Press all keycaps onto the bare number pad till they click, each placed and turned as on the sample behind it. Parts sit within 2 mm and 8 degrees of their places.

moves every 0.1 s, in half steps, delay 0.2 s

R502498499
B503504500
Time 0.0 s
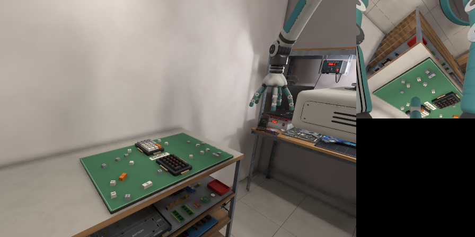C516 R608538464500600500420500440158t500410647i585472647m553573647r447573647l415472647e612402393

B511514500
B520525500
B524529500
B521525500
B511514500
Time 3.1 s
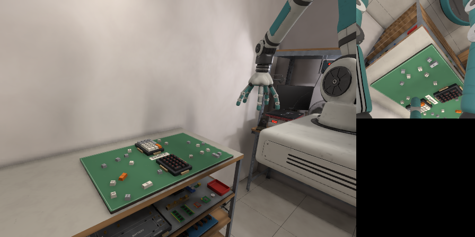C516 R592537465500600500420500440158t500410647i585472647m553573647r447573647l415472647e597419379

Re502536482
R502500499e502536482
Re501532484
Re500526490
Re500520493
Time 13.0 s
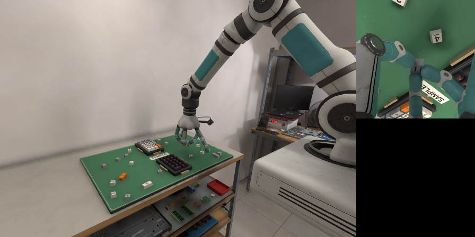C516 R510587448500600500415500448014t500485633i602466638m509512633r491512633l398466638e560453394

R461506445497420500500
R463506451500428500500
R472504464500448500500
R487502478498468501500
R496500491498486501500
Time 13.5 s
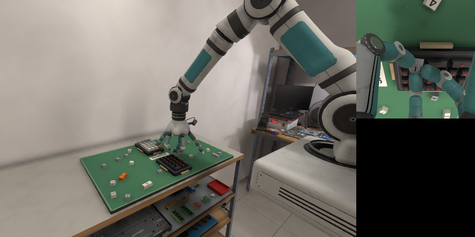C516 R497589431501600500480500402014t500485633i602466638m509512633r491512633l398466638e554453388

hold
R502498499501500502500
hold
hold
R503506500500498500500
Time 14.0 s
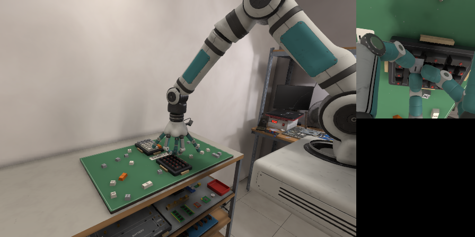C516 R496589429500600500490500400014t500485633i602466638m509512633r491512633l398466638e553453387

R503516500500494500500i499501500m499499499r501499499l501501500
R503518500t500501500i499500500l501500500
R503512500t500499500i501500500m500501500r500501500l499500500
R503506500i501499500m501501500r499501500l499499500
Rt500498500
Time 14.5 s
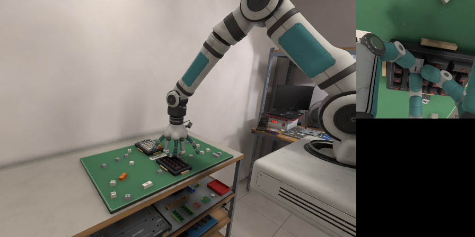C516 R496593429500600500493500400015t500485633i601467638m509512633r491512633l399467638e552455388

Rm501501500r499501500
Rt500497500i503499497m502502500r498503500l497499497
R502490496498500501500i507499495r498502500l493499495
R501484492494500502500i508498494l492498494
R502486482486500500500i507498494l493498494
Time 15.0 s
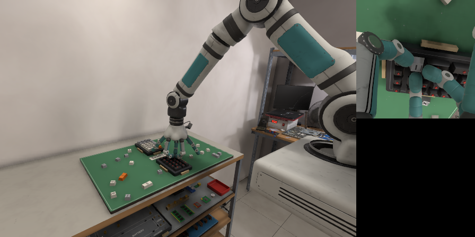C516 R496593429500600500493500400018t500483633i603466638m510514633r490514633l397466638e551455388

R501494474478500501500i504499496l496499496
R501504480484500502500i503499497l497499497
R501508492i503499498l497499498
R503512498i502499498l498499498
R504514499i503499497l497499497
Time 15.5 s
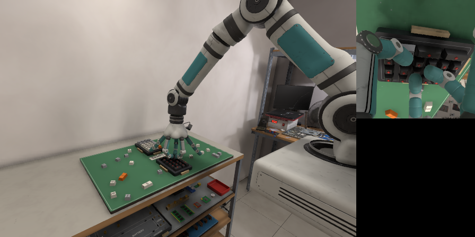C516 R495592425499599488493488401022t500481633i609464633m511515633r489515633l391464633e552455389

hold
Rt500498503
hold
Rt500497504
Rt500497505
R504494495t500496505
R505482497t500496506
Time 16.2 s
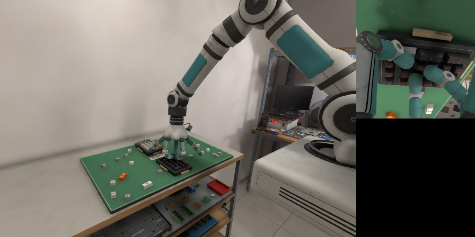C516 R495593425499599489493489401021t500483630i613463629m511515633r489515633l387463629e551456390

R512482506500496500500
R523486515503492500500t500500499
R541492530507486500500t500502498
R556494541510480500500t500502497
R564496548513476501500
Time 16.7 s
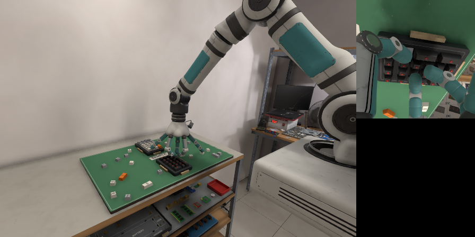C516 R499590427500599490497490401023t500479635i613463629m511515633r489515633l387463629e554454389

R561502545513478501500
R548504532509484499500
R529500521504490499500
R514500510503494500500
hold
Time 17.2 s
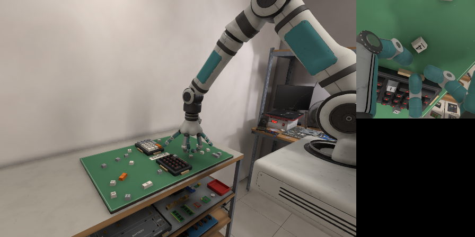C516 R512590438500600499514499401022t500481633i613463629m511515633r489515633l387463629e560451391

hold
hold
R507512500
R509526499
R507530500
R506528501
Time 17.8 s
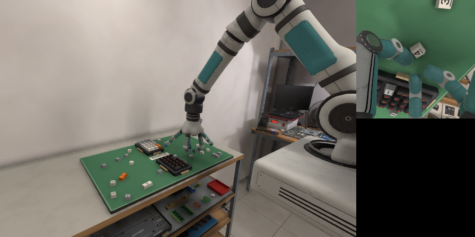C516 R514591439500600500517500401022t500481633i613463629m511515633r489515633l387463629e561451392

R504520499
R502510499t500502500m498498500r502498500
Rt500505500m497496500r504496500
R503500500m497496500
Rt500505500m497495499r503495499
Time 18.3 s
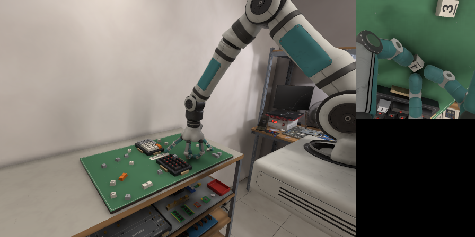C516 R515598439500600500517500401022t500481633i613463629m511515633r489515633l387463629e558454395

Rm498497499r503495499
Rt500502498i499501501m498498498r501498498l501501501
R502498499i495502504r502498497l505502504
R502492499i494502505l506502505
R502482499500502500500i494502505l506502505
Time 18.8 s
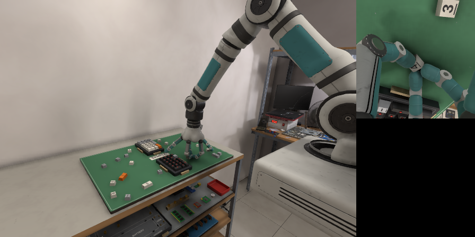C516 R515598439500600500517500401014t500485634i613463629m509512634r491512634l387463629e558454395

R496464491500512500500i495501504r501498498l505501504
R485452479500524500500i495501504l505501504
R468456462500542500500
R452470446500560500500
R443484433500574500500
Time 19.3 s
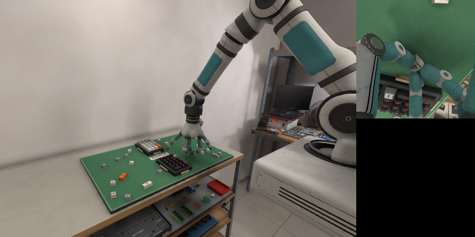C516 R513592437500600500508500400014t500485633i605466636m509512633r491512633l395466636e560451391

R437494429500580500500
R441502431500578500500
R447504439500570503500
R460504455500554503500
R476502470498534501500
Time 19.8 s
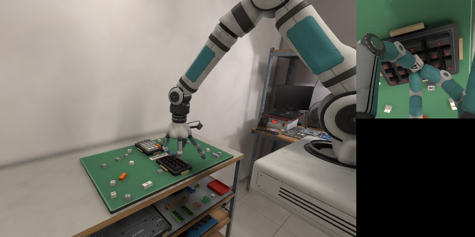C516 R497588420501600501444501417014t500485633i602466638m509512633r491512633l398466638e554450382

R491500487498516501500
R499498496
hold
R503498500
hold
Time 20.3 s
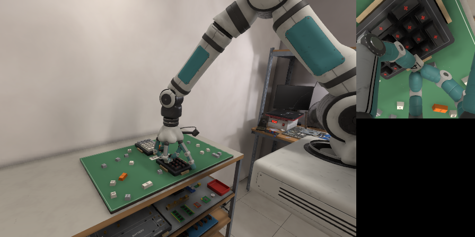C516 R491589413500600500423500436014t500485633i602466638m509512633r491512633l398466638e551451379

hold
R502510499
R502520499i499501500m499498499r501499500l501501500
R502518499t500501500i499500500m500499500l501500500
R503512500t500499500i501500500m500501500r500501500l499500500
R503506500i501499500l499499500
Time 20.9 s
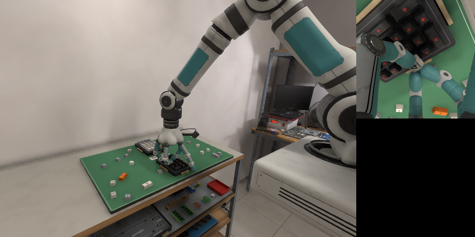C516 R490591412500600500423500436014t500485633i602466638m509512633r491512633l398466638e550452380

R503502500t500498500m501501500r499501500
Rt500498500i500500499m502502500r498502500l500500499
R502498499t500497500i505499496m503503500r497503500l495499496
R500490497498500501500t500497500
R498484494496500505500
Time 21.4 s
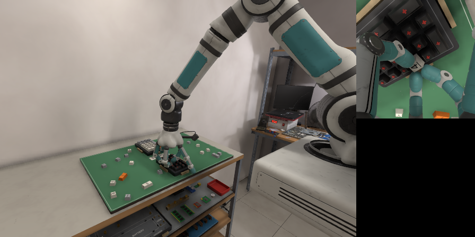C516 R490593413500600500423500436016t500484633i602466638m509513633r491513633l398466638e549453380

R492486489491500511500i504499497l496499497
R485492486487500516500i504499496l496499496
R490502493491500511500i504499496m500500499l496499496
R499508496
R503512498i504499496l496499496
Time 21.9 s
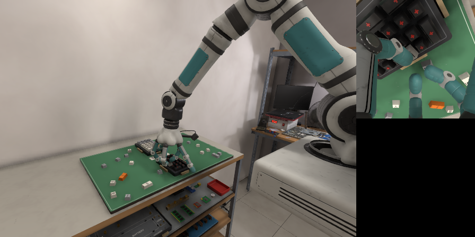C516 R488591410493600494423490436023t500481633i610464632m512516633r489516633l390464632e551452380

R503514498i504499496l496499496
R502512499t500499502i506498494l494498494
Rt500498504i504499496l496498496
hold
Rt500497505i504498496l496499496
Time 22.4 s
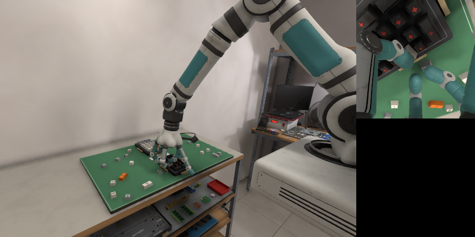C516 R488593410491599493424489437021t500483629i609465633m511515632r489516633l391465633e550453381

R500504497t500496506i504498496
R500492497
R503482500t500495506i504499496l496499496
R511482512t500496504
R522486528500498500500t500500499
R538490557502496499500t500502497
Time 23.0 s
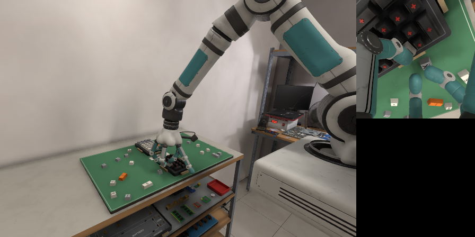C516 R487591410491599493424489436023t500480635i611464631m511515632r489516633l390465632e551452381

R551490582503492498500
R561488599504490495500
R567490605504490495500
R568494609505492497500
R568496609507492495500
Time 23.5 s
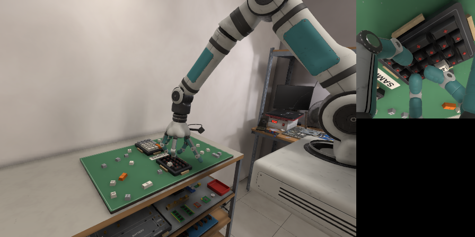C516 R498589427494600494427491432023t500481633i611464631m511515632r489516633l389464631e556452387

R569502608505490494500
R569506608505490494500
R563508603507492495500
R556506590505492497500
R541506564503494498500
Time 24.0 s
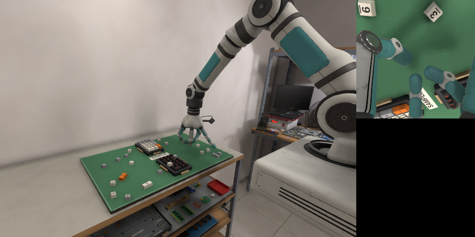C516 R514589454498600497432496426023t500481633i611464631m511515632r489516633l389464631e563456400

R527504538503496498500
R512500516
hold
R502498499
hold
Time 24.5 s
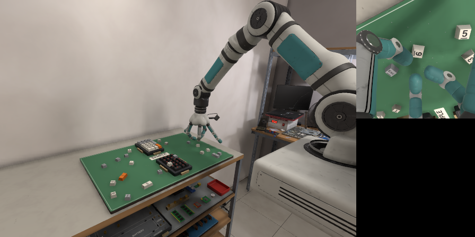C516 R526590473500600499437500423023t500481633i611464631m511515632r489516633l389464631e566460408

R502500499
R502512496
R505526494
R507532495
R505528497501500502500
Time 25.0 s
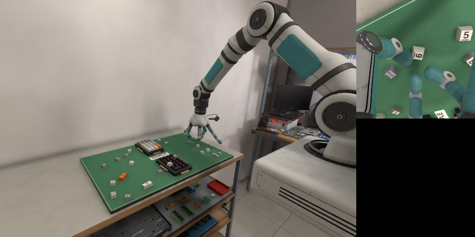C516 R526592472500600500437500423023t500481633i611464631m511515632r489516633l389464631e565461408

R503520498
R502510499t500502500i502499498m499499501r501498500l498499498
Rt500505499m497496500r503496499
R502500499t500505500r503496500
Rt500505500m497496500r503496500
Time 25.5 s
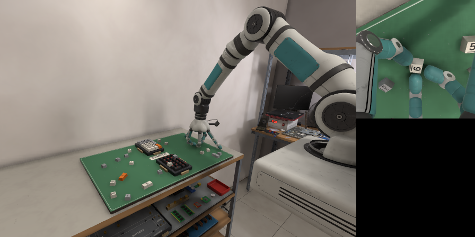C516 R526598472500600500437500423022t500481633i611464631m511515633r489515633l389464631e564463410

Rt500505500m497496500r503496500
Rt500501499m499499499r501499499
R502498499t500502497i499500501m498498497r502498497l501500500
R502494499t500502497i498501502l502500502
R502482499500502500500i497501503l503501502
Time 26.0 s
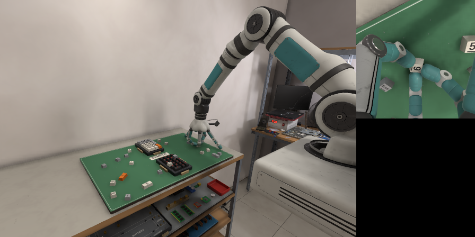C516 R526598472500600500437500423014t500485634i611464631m509512634r491512634l389464631e564463410

R499464491500510500500i497501503l501500501
R492452481500524500500
R481456467500546500500i498501502m499498499l504501503
R473468455500568500500l502501501
R468482444500580500500
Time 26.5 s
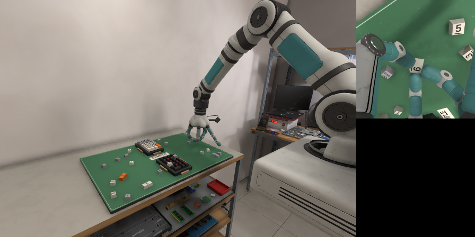C516 R525591469500600500427500432014t500485633i607465634m509512633r491512633l392465634e565459407

R466490441500586500500r501498499l502501501
R464494439498588501500l503501502
R464494439498590501500
R464496439500590500500
R464498439500588500500
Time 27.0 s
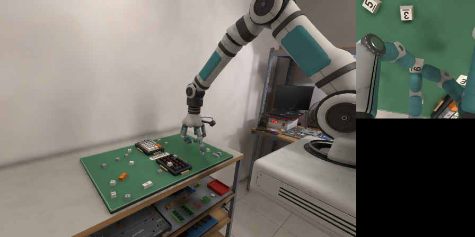C516 R515587454500600500400500503014t500485633i607466635m509512633r491512633l397466637e563454398

R466498441500588503500
R467502440500590503500
R467502440498590501500
R464504439498588501500
R466504441500586500500
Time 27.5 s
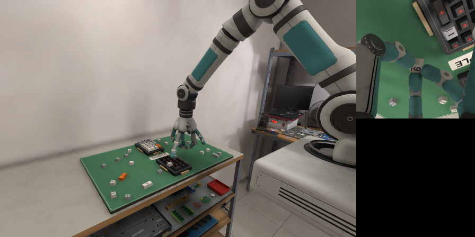C516 R505587437500600501436500577014t500485633i607466635m509512633r491512633l398467637e558452390

R469506446500582500500
R476504456500566503500
R484502470500544503500
R493500483498524501500
R498500494498510501500
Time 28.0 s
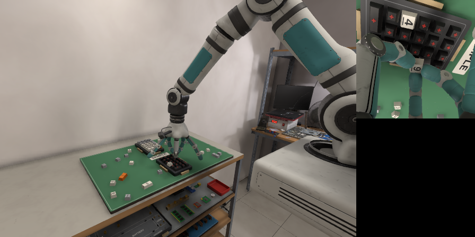C516 R496589424500600501498499600014t500485633i607466635m509512633r491512633l398467637e554452384

R502498499
hold
hold
R504508499500502500500m498499498l501500501
R504518499t500501499m498499499r501499499
R503518500500502500500m499500500l501500500
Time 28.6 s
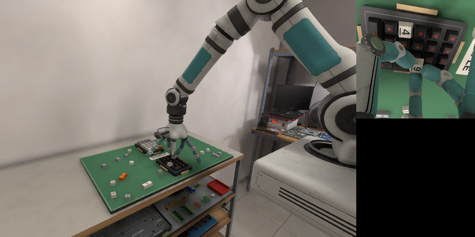C516 R495589422500600500509500600014t500485633i607466635m509512633r491512633l398467637e553452383

R503512500t500499500m501500500r500501500l500500499
R503506500m501501500l499500499
R503502500t500498500r499501500
Rt500498500i501500499m501502500r499502500l498499499
Rt500497500i503499497m502503500r498503500l494498496
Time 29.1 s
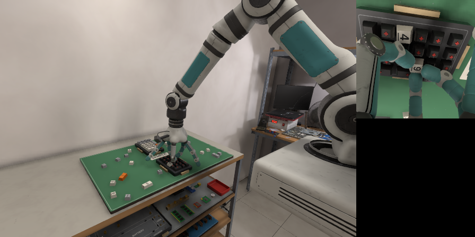C516 R495593422500600500511500599015t500485633i607466635m510512633r491513633l399467638e551454385

R504490502503500500500
R505484507507500500500
R504486517515500497500l496499497
R504494527520500498500i507497494l496499497
R502502520514500500500l496499497
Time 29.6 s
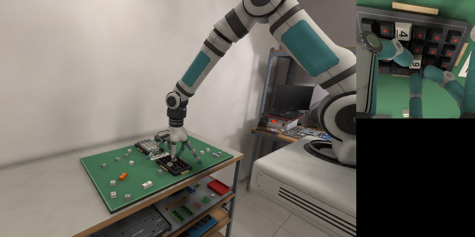C516 R496592423500600502511498599022t500481633i606466635m511515633r489515633l393465634e552453384

R505508507i506498495l498499498
R503512500
R502514499l499500499
R503512500t500498502l498499498
Rt500497504i501500499
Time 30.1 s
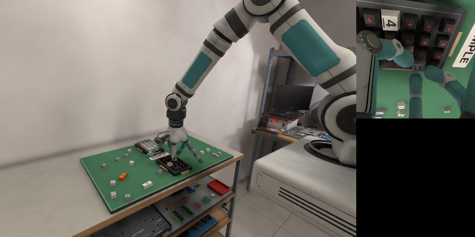C516 R496592427501599512511488599022t500482631i611464631m512516633r489516633l389464631e551453384

hold
Rt500496505l499500499
R504506502t500496506
R504492502502500499500t500495506
R501482502t500495507
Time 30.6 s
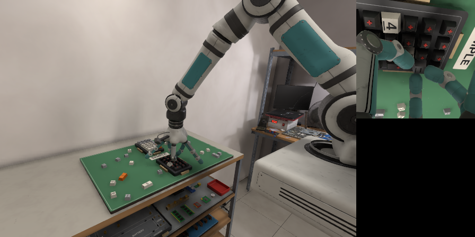C516 R496593427501599512511488599021t500483630i613464629m512516633r489516633l388463630e551453384

R488482496500506500500l498499498
R470486492498516501500t500499500
R439490487496530501500t500502497
R407490483492542503500l499500499
R387492479491550504500t500502498
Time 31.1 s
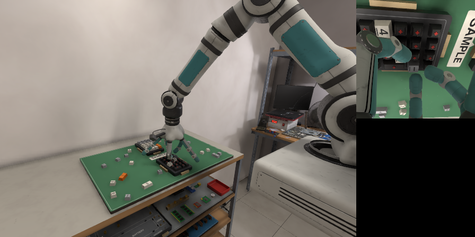C516 R492590426502599511517489598024t500478636i613464629m512516633r489516633l388463630e550453383

R381496477492556506500
R385502476492554506500t500501499
R397506480495546506500l498499498
R426506486496534505500
R457502491496522505500
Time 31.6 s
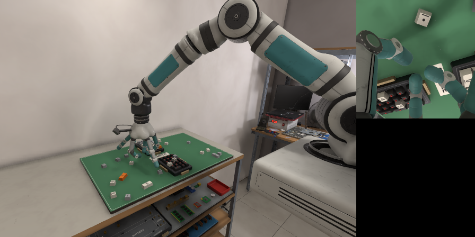C516 R459590420502600502563497578023t500481633i613464629m512516633r489516633l389464631e536467383

R483498497l499500499
R497498500
hold
hold
R501512502
